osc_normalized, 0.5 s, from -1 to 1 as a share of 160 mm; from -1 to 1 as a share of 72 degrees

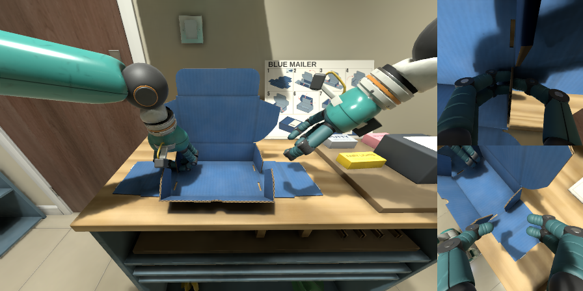R 475 -164 105, 33 47 -82, 81 -58 -1, 53, tips 0 -35 136, 12 35 138, -12 34 138. L 521 107 9, 28 -6 -96, 2 100 -6, 0, tips 0 10 129, 12 -5 131, -12 -5 130. Base. Head 0 31. Camera 198 0 277, 85 0 -52, 0 -100 0

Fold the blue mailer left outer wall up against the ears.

[0.000, 0.000, 0.000, 0.000, 0.000, 0.000, -1.00, 0.000, -0.265, -0.086, 0.000, 0.266, -0.083, 0.000, 0.265, -0.082, 0.000, 0.000, 0.000, 0.000, 0.000, 0.000, 1.00, 0.000, 0.000, 0.000, 0.000, 0.007, -0.007, 0.000, 0.000, 0.000, 0.000, 0.000, 0.000, 0.000, 0.000]
